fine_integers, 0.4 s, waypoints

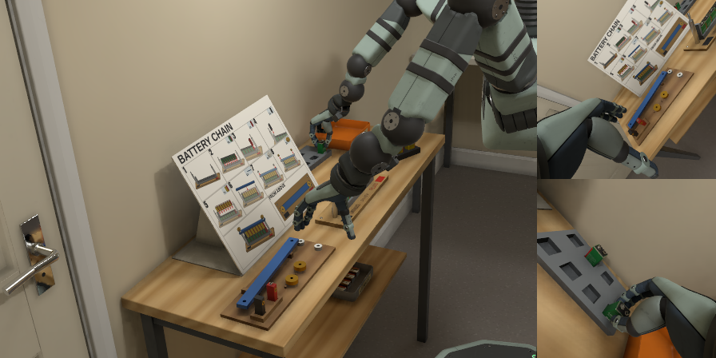R 564 -327 845, 0 -1 -100, 94 -33 1, 16, tips 13 25 104, 20 52 106, 5 53 105, -9 34 55. L 411 418 995, 0 0 -100, -94 34 0, 81, tips 13 10 103, 18 -89 104, 3 -89 105, -11 -90 102. Base. Camera 204 1479 1623, 26 -86 -43, -97 -25 -7
56388,-32700,84502,25571,18061,-89,1554,1286,2452,10447,2047,5230,10587,533,5302,10548,-879,3358,5534,41076,41829,99512,-18021,25732,71,8060,1261,1029,10332,1774,-8900,10427,337,-8949,10526,-1055,-9013,10209,0,0,0

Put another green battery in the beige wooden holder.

56086,-32254,86587,25574,18065,-94,0,1692,5947,8611,1714,3388,9762,433,3640,9671,-879,3358,5234,41083,41825,99504,-18023,25735,69,8060,1259,1028,10332,1776,-8900,10427,337,-8949,10526,-1057,-9013,10209,0,-1,-3
